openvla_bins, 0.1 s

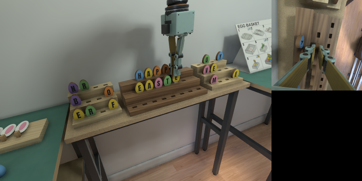R 188 -94 643, 11 89 45, 32 39 -86, 10. Base. Camera 1144, -11 -89 -44

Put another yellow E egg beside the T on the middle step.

128 130 129 128 128 128 0 128 128 128
